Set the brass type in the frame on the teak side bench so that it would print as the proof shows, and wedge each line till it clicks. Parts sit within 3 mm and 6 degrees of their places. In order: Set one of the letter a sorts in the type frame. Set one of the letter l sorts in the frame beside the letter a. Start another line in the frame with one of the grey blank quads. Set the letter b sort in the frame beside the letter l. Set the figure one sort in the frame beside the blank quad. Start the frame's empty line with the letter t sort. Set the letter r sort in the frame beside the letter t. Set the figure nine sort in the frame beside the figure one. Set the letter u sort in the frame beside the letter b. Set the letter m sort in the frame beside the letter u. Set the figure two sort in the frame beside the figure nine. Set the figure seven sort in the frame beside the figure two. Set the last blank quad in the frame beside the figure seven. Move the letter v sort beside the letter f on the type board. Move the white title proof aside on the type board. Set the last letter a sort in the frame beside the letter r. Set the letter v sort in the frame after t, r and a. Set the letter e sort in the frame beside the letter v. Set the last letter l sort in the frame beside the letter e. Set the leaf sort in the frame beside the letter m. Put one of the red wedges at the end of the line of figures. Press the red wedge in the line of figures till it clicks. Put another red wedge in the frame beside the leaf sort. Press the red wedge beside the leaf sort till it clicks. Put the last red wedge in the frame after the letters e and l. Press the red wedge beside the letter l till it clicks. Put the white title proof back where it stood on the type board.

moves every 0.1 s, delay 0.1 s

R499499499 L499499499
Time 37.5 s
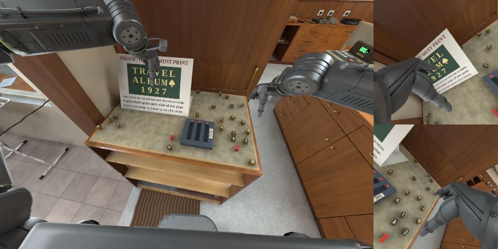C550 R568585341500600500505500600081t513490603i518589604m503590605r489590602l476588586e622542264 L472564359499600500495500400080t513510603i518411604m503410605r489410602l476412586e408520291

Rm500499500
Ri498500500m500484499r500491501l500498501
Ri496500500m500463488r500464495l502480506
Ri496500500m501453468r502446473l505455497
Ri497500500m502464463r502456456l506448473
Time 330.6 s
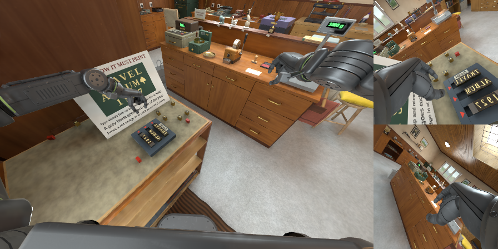C550 R574559349502588547504453588019t512518604i513561605m506537563r491534555l482533550e626543255 L446597354516598487434501425018t512482604i513439606m506464562r492466555l482467550e385548278

L446451502503497502500e490489481
L445452501503497503500
L444454499503497503500
L443456498503497503500
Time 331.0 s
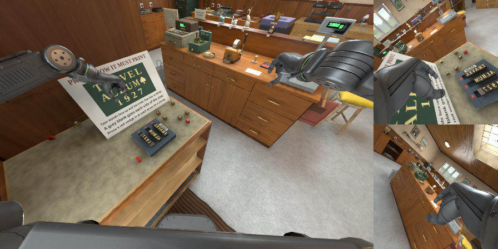C550 R574559349502588547504453588019t512518604i513561605m506537563r491534555l482533550e626543255 L429582355514599491437502422018t512482604i513439606m506464562r492466555l482467550e381545272

L442457497503497503500
L440459496503497503500
L439461496503497504500
L437465495503497505500
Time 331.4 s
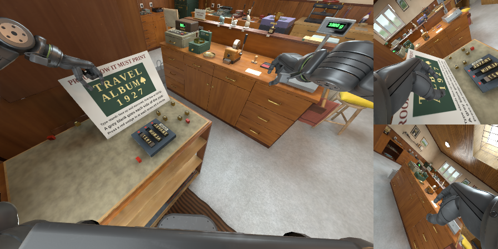C550 R574559349502588547504453588019t512518604i513561605m506537563r491534555l482533550e626543255 L410568355511599495440503420018t512482604i513439606m506464562r492466555l482467550e380544268

L436468494504497505500e501489499
L434475493504497505500e502484499
L432481492504497506500e504478498
L431491492504497507500e505480500
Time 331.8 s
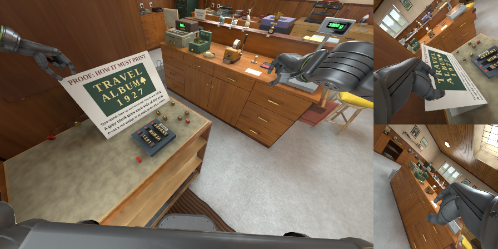C550 R574560349502588547504453588019t512518604i513561605m506537563r491534555l482533550e626543255 L389559354507600500442504419018t512482604i513439606m506464562r492466555l482467550e380540267

L431501492504497508500e506485501
L435517493505498509500e502496504
L441532495505498510500e499507503
L451547498504499510500e497515502
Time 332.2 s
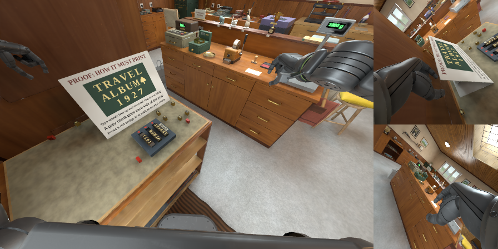C550 R574559349502588547504453588019t512518604i513561605m506537563r491534555l482533550e626543255 L367560352500600505444504417018t512482604i513439606m506464562r492466555l482467550e381537267

L461558500504499510500e495520498
L472565502503499509500
L481568504503499508500
L489570506503500507500
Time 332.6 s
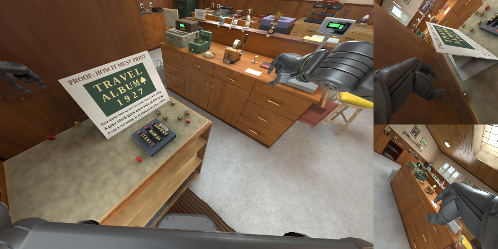C550 R574559349503588547504453588019t512518604i513561605m506537563r491534555l482533550e626543255 L355578352491599508444502417018t512482604i513439606m506464562r492466555l482467550e380544267

L494571507503500507500
L498571508503500506500
L501569508503500506500
L503562508503499505500
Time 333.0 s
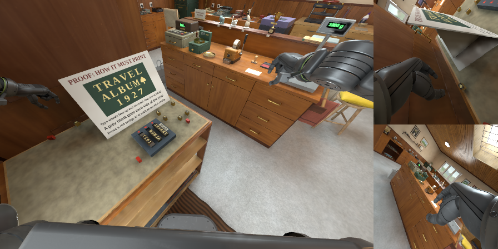C550 R574559349503588547504453588019t512518604i513561605m506537563r491534555l482533550e626543255 L352600355484598511444500417018t512482604i513439606m506464562r492466555l482467550e379552268

L505555507502499504500
L505545505502499504500
L504536504
L503522502
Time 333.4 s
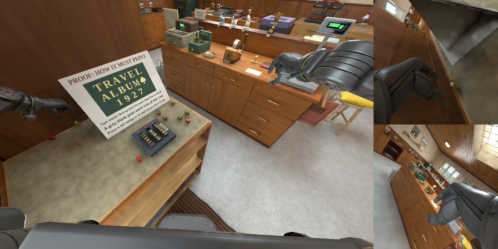C550 R574559349503588547504453588019t512518604i513561605m506537563r491534555l482533550e626543255 L353618358480597513444500417018t512482604i513439606m506464562r492466555l482467550e380557270

L502511500501500501500
hold
hold
hold
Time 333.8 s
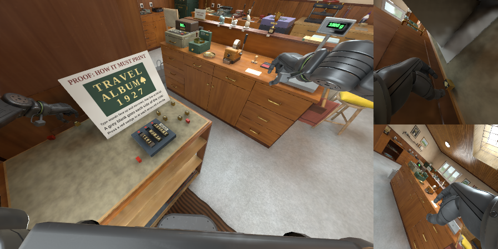C550 R574559349503588547504453588019t512518604i513561605m506537563r491534555l482533550e626543255 L354622358479597514444500417018t512482604i513439606m506464562r492466555l482467550e380559271

L501509499500501500500
L502517499
L502521499
L502518499500501501500
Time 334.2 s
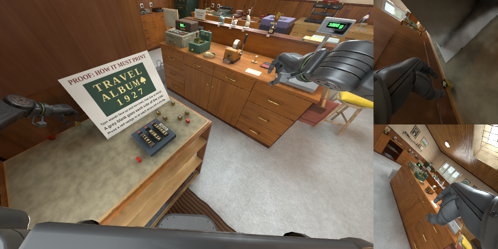C550 R574559349503588547504453588019t512518604i513561605m506537563r491534555l482533550e626543255 L354625359479597514444500417018t512482604i513439606m506464562r492466555l482467550e381561272

L501511498
hold
hold
Lt500498500i500502500
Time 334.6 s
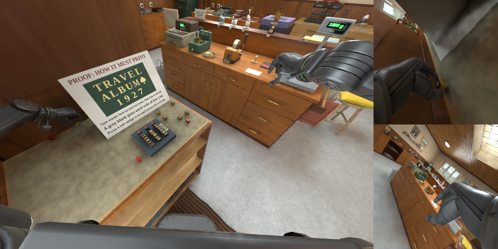C550 R574559349503588547504453588019t512518604i513561605m506537563r491534555l482533550e626543255 L354629358478597514443499418018t512482604i513439606m506464562r492466555l482467550e382562273

Lt501494499i501507499l500500499
Lt500497500i500503500l500501500
Lt500496500i500506500
Lt500497500
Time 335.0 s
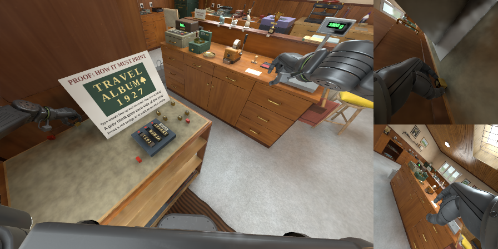C550 R574559349503588547504453588019t512518604i513561605m506537563r491534555l482533550e626543255 L354630358478597514443499418012t513479604i513443606m506464562r492466555l482468550e382562273

Lt500496500i500506500
Lt500496500i500501499l500499500
Lt501496499i501506498
Lt501491497i502512496m500500498r500500498l501499498
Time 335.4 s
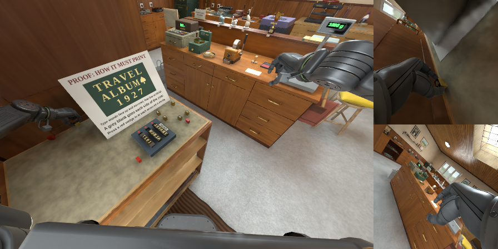C550 R574559349503588547504453588019t512518604i513561605m506537563r491534555l482533550e626543255 L354629358478597514443499418009t513477605i513445605m506464562r492466555l482467550e382562273

Lt501486496i502516495m500500497
L501498499t501486496r500500497
L501493499m500500497l500500498
L501486499t501485496r500500498
